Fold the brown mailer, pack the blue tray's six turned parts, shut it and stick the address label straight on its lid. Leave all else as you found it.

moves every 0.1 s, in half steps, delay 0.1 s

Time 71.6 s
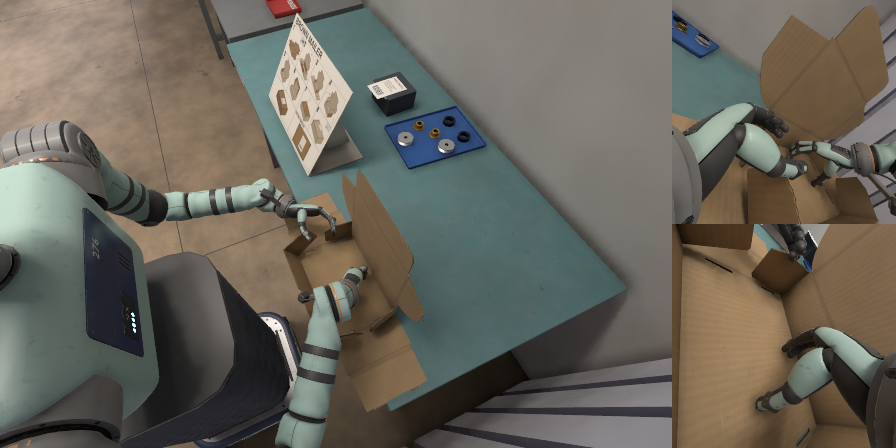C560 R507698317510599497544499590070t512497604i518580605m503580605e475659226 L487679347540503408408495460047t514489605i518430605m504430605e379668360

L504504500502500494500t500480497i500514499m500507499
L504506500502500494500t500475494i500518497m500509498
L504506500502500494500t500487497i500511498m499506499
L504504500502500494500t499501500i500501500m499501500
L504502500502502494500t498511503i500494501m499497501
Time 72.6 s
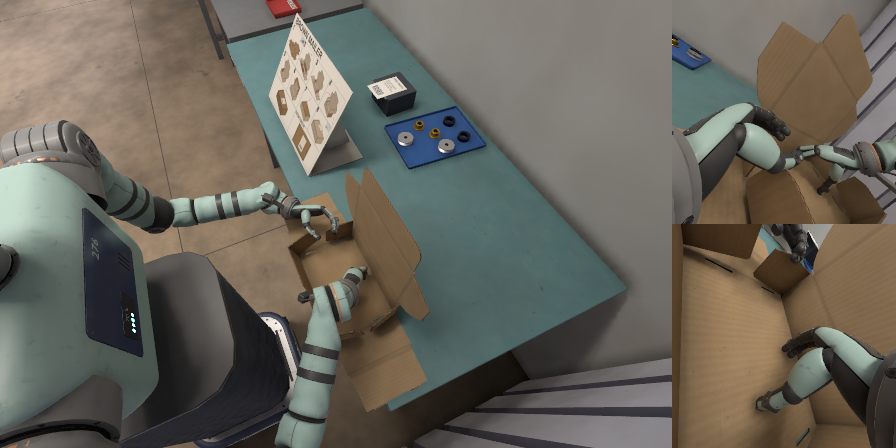C560 R507698317510599496544499590070t511497604i518580605m503580605e475659226 L490680347540504409409508460030t517479604i518436605m505437605e383669356

L515506465t496507500e510504491
L512506472i500498500e506502501
L505506487498500499500m498499500e503500499
L500504496t496505500e502500496
hold
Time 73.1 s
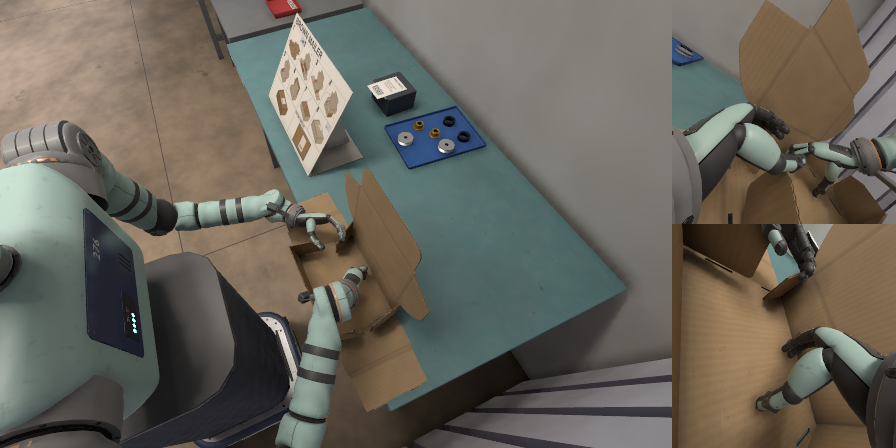C560 R507698317510599497544499590070t512497604i518580605m503580605e475659226 L493681341541503409409509460038t516484604i518434605m505433605e385669355

hold
R500466496 Lm499500500
R500422496t501501500i500501500m500501500
R501396498t501499500i500502500m500502500
R499396497502502501500t500498500m500503500
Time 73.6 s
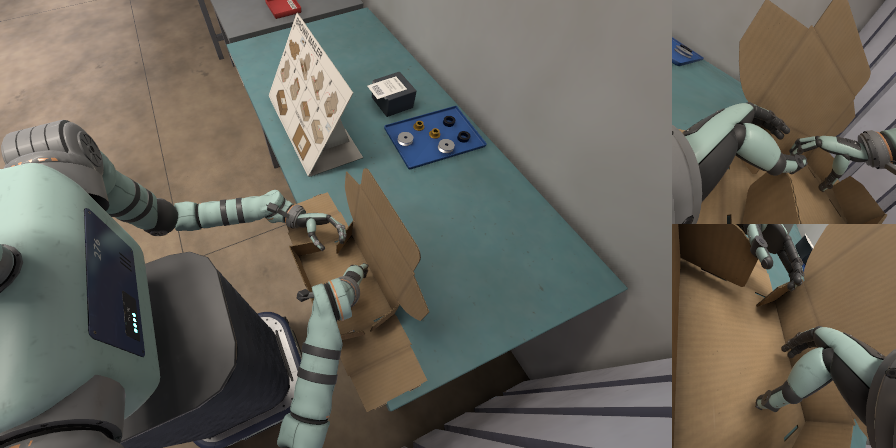C560 R507688316510599497544498590069t512498604i518580605m503580605e478657226 L493681341541503409409509460039t516485604i518433605m505433605e385669355

R499416491503506508500i500502500
R505440483507510514500
R509464473511514520500
R507480468515516526500
R508488466516518529500
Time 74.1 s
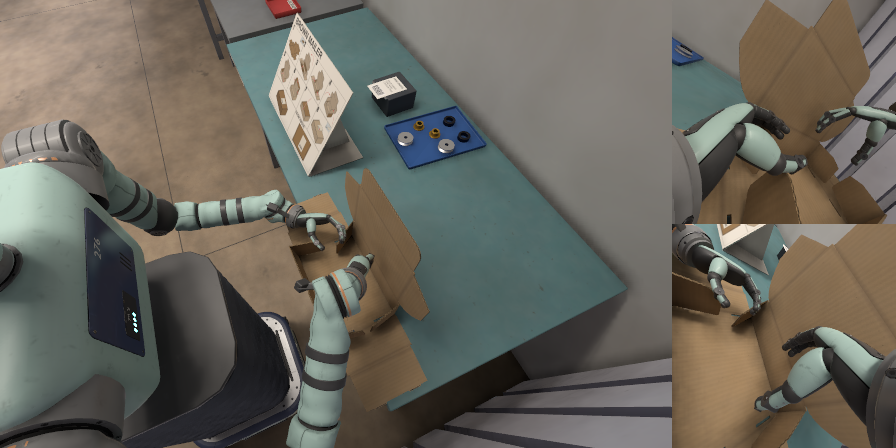C560 R508671312498600504551498586074t512496604i518583605m503583605e480655223 L493681341541503409409509460039t516485604i518433605m505433605e385669355

R509488465515518526500
R508490466515518526500
R510490467514518528500
R510488467514518528500
R509490465515518526500
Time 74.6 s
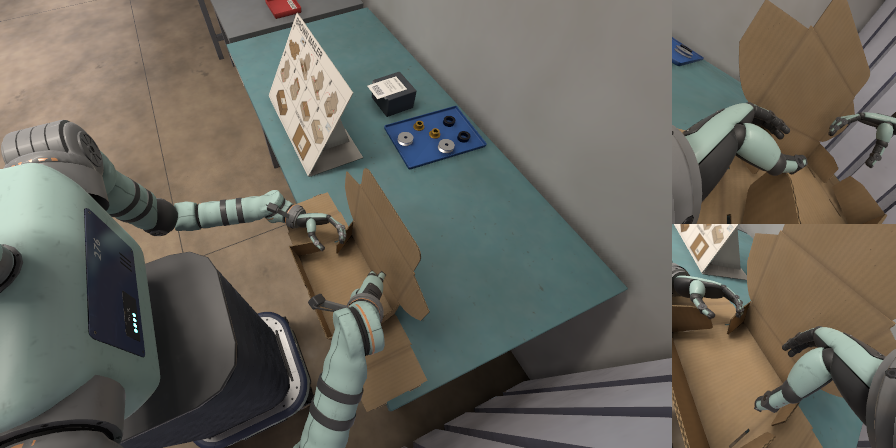C560 R510668303475594521566501576074t512496604i518583605m503583605e478656214 L493681341541503409409509460039t516485604i518433605m505433605e385669355

R508490466515518526500e479506474
R506492470513516525500e481506479
R503494482509510515500
R501496494
hold
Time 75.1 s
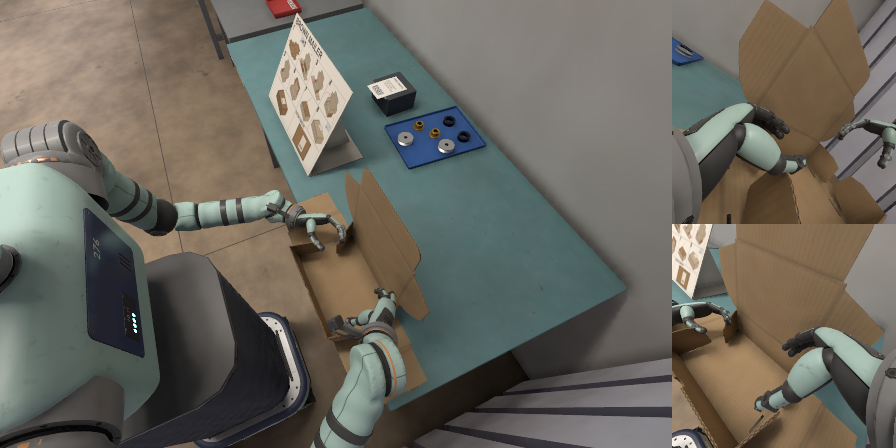C560 R512666296461585535574506567074t512496604i518583605m503583605e474657209 L493681341541503409409509460039t516485604i518433605m505433605e385669355

hold
hold
R502502481509510504500
R505506463518520508500
R505506457523524508500
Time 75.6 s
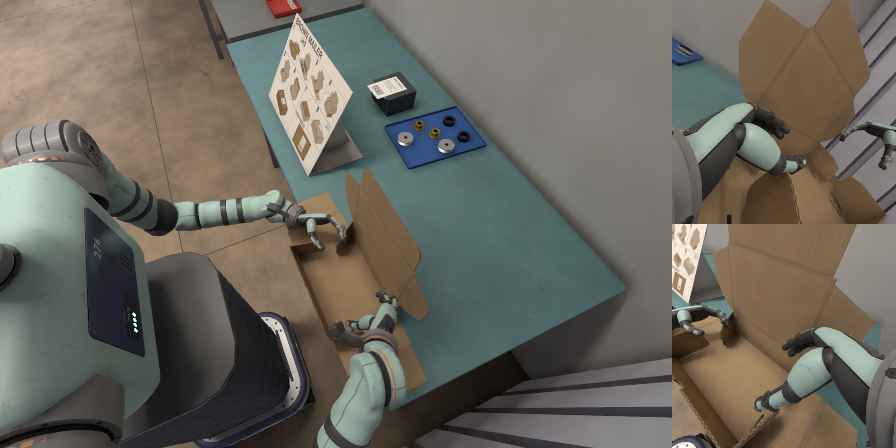C560 R512667293461581544579504561074t512496604i518583605m503583605e469658205 L493681341541503409409509460039t516485604i518433605m505433605e385669355

R507506457524524506500
R508508456521524507500
R507506457521526507500e436520486
R506506459523526508500e433520493
R505508458523524508500
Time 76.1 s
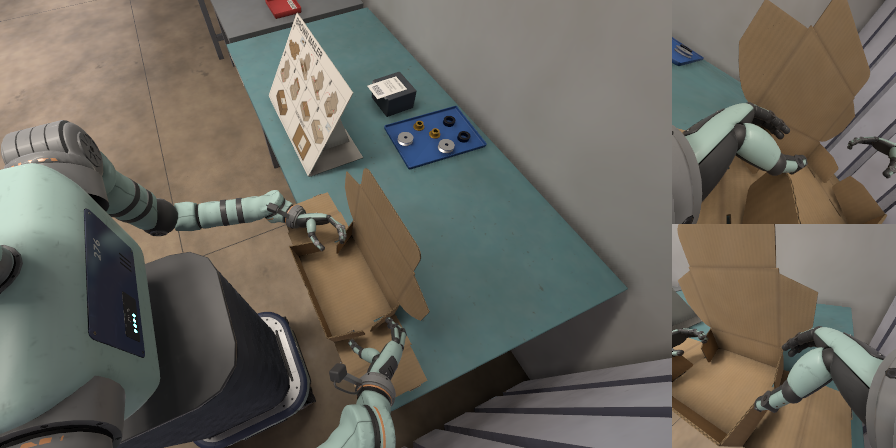C560 R515669281470566568591499541074t512496604i518583605m503583605e451663200 L493681341541503409409509460039t516485604i518433605m505433605e385669355

R505508458521524507500
R506506459521524507500
R506506459523524508500
R504508460524524506500
R495514461524522506500
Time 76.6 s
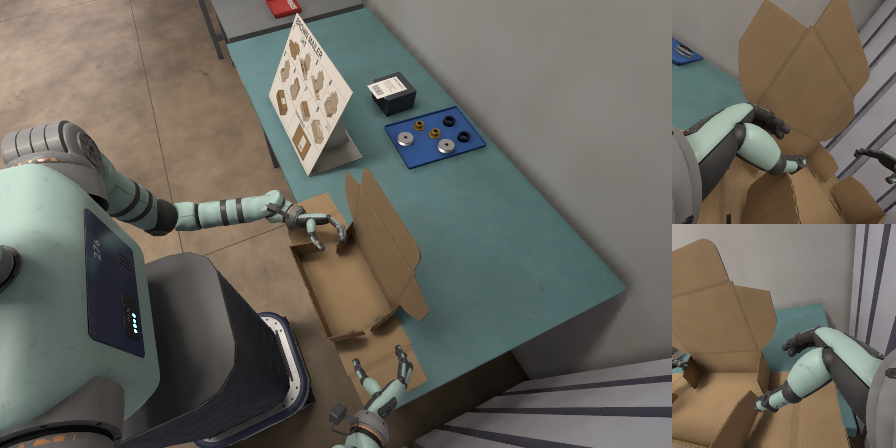C560 R518671270484548586598499520074t512496604i518583605m503583605e436665199 L493681341541503409409509460039t516485604i518433605m505433605e385669355

R482524460525518507500e433504515
R463538460528512505500e423502517
R446550464532506503500e421498516
R438556467533504503500e433490504
R436556466535504504500e447486491
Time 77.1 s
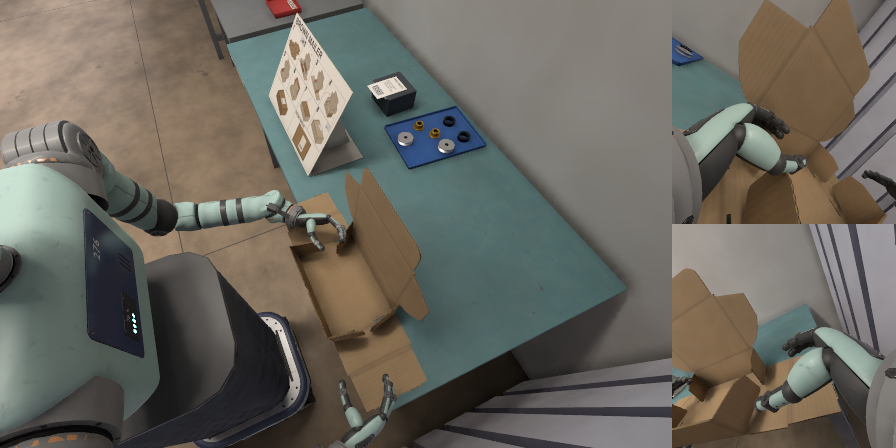C560 R507681260491522597600500509074t512496604i518583605m503583605e417665202 L493681341541503409409509460039t516485604i518433605m505433605e385669355

R437556464533502503500e459488494
R442554467532502503500e470496509
R465530481520502500500
hold
hold
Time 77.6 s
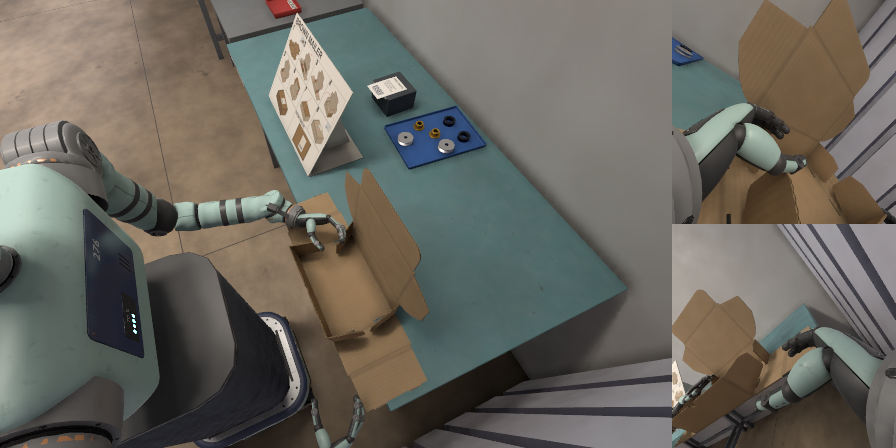C560 R496692253494500600600499506074t512496604i518583605m503583605e409664203 L493681341541503409409509460039t517485604i518433605m505432605e385669355

R499498502
hold
hold
R503528497t500506500i500494500m500494500
R507556494
R514556497t500506500i500494500
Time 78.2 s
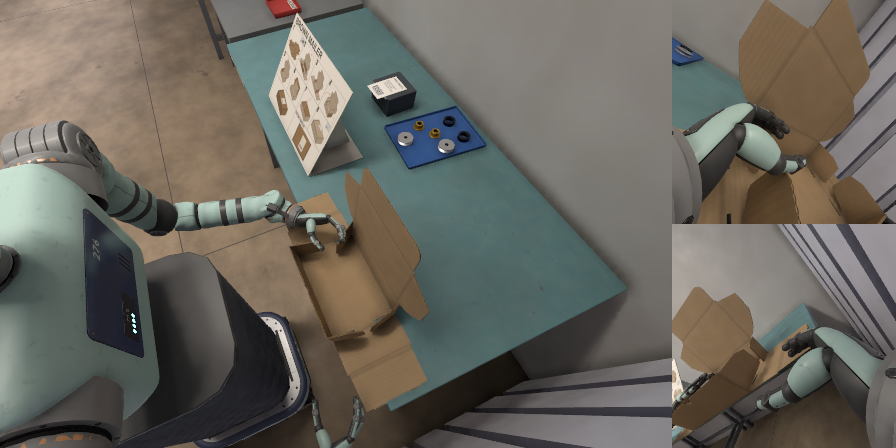C560 R496698253493500600600499507066t512500604i518579605m503579605e413665205 L493681341541503409409509460039t517485604i518433605m505432605e385669355

R522542500499500502500t500505500i500495500m500495500
R529522508t500508500i500494500m500497500
R533500514t500502500i500498500
R522468514m500499500
R509444510499500497500i500501500m500499500
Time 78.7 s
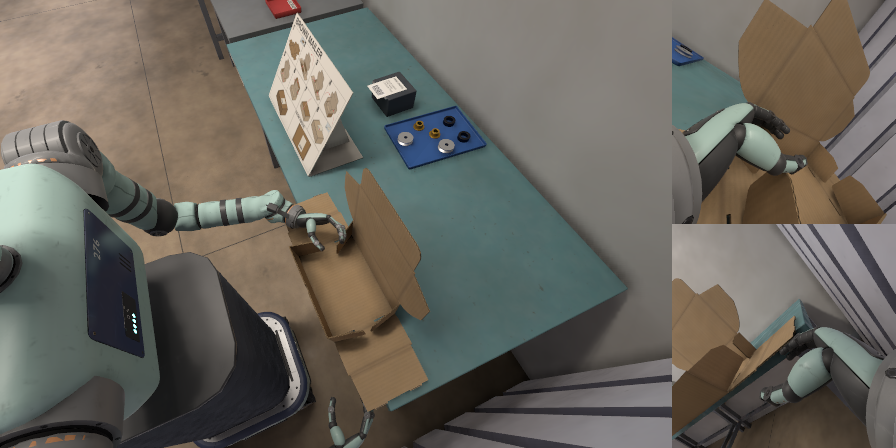C560 R503701255493500600600500507055t513506604i518573605m503575605e420667207 L493681341541503409409509460039t517485604i518433605m505433605e385669355

R504448510497498488500
R508460512493494475500
R510470513492492468500
R511474515491492466500
R510476517488492467500
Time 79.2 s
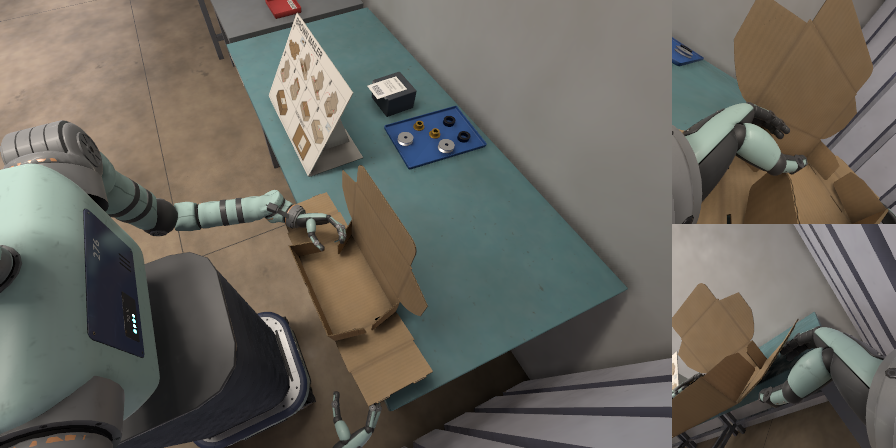C560 R506692258489509599597479513056t513505604i517573605m503574605e422667207 L493681341541503409409509460039t517485604i518433605m505432605e385669355

R507476518488490467500
R507476518488490467500i501501501
R507478520485492468500
R508478521485490468500
R508480521487486469500i501502500
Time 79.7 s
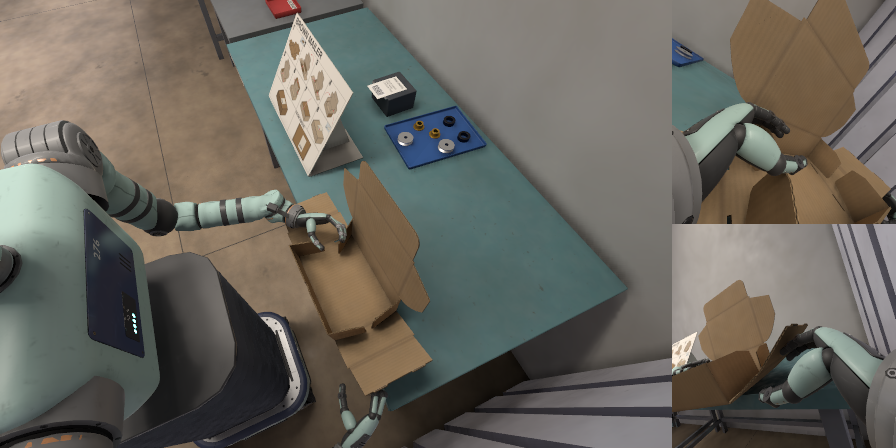C560 R508687263486525596584452525056t513505604i518573606m503574605e427668208 L493680341541503409409509460041t516485604i518433605m505430605e385669355

R509482519487484470500
R509482519486482472500
R509482519486480472500
R509482519486480472500
R509480519486482472500
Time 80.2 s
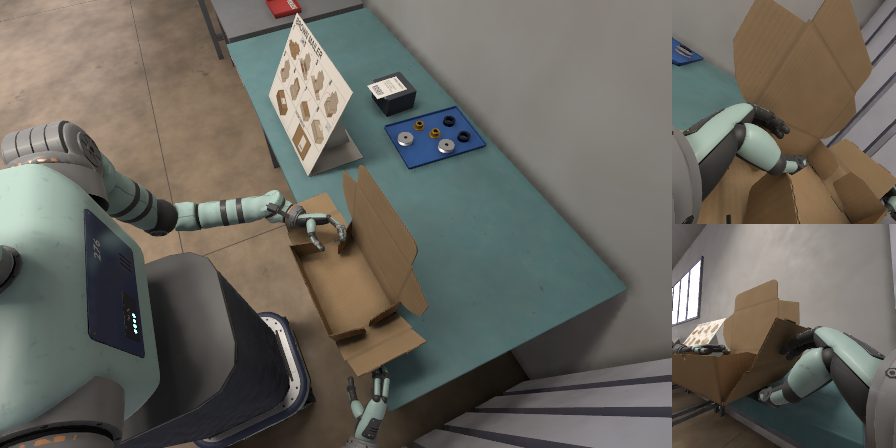C560 R510683268479542588563437545056t513505604i518573606m503574605e437668207 L493681341541503409409509460040t516485604i518433605m505432605e385669355

R511478520486482472500i500502499
R509478519486480472500
R509480519488480473500i500503499
R511480520489478476500
R511482520489476476500
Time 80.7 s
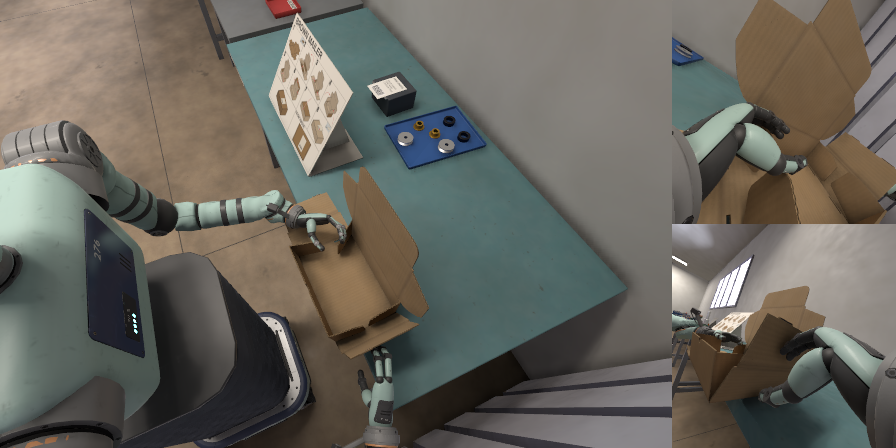C560 R514679272476558578535431563056t513505604i518574605m503574605e449666205 L493681341541503409409509460039t516485604i518433605m505432605e385669355

R508482521489474476500
R508482521489474476500
R510484522490474476500
R508484523490474476500
R506484522490474476500
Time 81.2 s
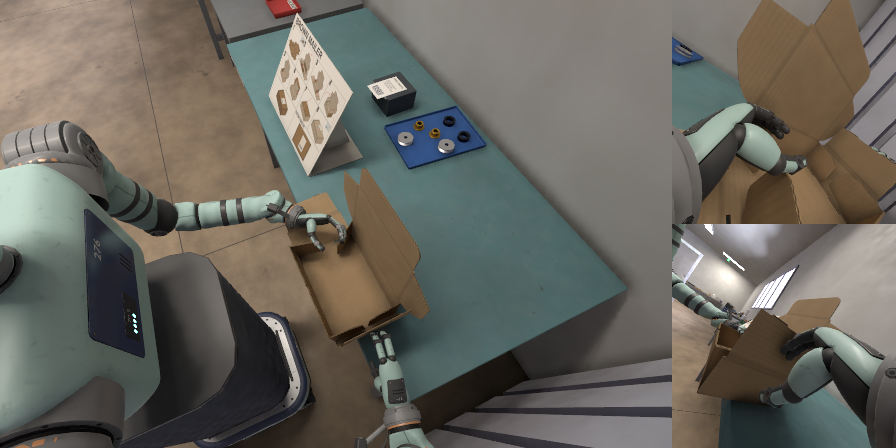C560 R517676278473571565502433574056t513505604i518574605m503574605e463662207 L493681341541503409409509460039t516485604i518433605m505433605e385669355

R503484523492474477500
R501486522492474477500i500502501 L496504500501500498500
R499486523493476475500 L496504500502500494500
R492484529495480481500i500501501 L496506500501502492500
R488486534497486488500 L496506500501502492500e505500498
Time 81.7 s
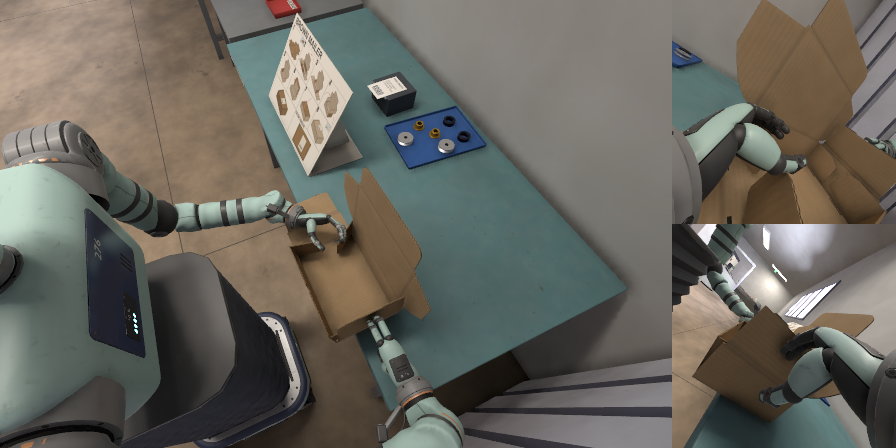C560 R517673285476581554469441575057t513505604i518574606m503574605e473657210 L493681341540503409409513460038t517484604i518433605m505433605e385670354

R483494540 L496506500502500494500
R479506545499498497500 L496506500502500494500e502500501
R479518545i500501499 L494506499501500494500e503500499
R480528542496500498500 L496504500501500494500
R484536532489500495500
